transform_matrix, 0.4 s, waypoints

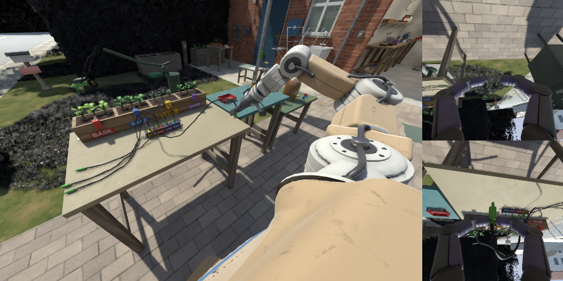R 410 -562 1037, 62 -4 -79, 7 100 1, 8, tips 0 -13 130, 0 12 131. L 306 566 991, 57 3 -82, 7 99 8, 25, tips 0 21 130, 0 -20 130. Base. Head -46 40. Camera 77 -60 1363, 53 -55 -64, -72 -70 0
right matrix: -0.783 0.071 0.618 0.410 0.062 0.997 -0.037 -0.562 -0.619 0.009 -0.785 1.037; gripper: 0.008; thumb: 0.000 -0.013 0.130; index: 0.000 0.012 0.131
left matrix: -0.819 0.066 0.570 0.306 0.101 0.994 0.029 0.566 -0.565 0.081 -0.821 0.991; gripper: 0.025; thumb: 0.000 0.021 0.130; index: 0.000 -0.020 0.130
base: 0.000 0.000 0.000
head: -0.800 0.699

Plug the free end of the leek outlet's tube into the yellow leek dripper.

right matrix: -0.783 0.071 0.618 0.410 0.062 0.997 -0.037 -0.562 -0.619 0.009 -0.786 1.037; gripper: 0.000; thumb: 0.000 0.010 0.112; index: 0.000 -0.022 0.099
left matrix: -0.818 0.067 0.571 0.306 0.102 0.994 0.030 0.566 -0.565 0.082 -0.821 0.991; gripper: 0.024; index: 0.000 -0.021 0.131
base: 0.045 -0.032 0.130
